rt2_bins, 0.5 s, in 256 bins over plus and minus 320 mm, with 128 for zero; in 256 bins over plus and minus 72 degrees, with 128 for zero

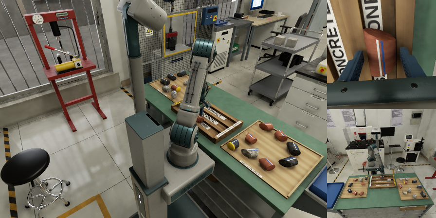R 383 223 57, 0 0 -100, -100 -1 0, 60. Base. Camera -386 -467 886, 46 65 -60, 81 -59 -1

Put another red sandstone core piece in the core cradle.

0 134 111 142 128 128 127 97 128 128 128
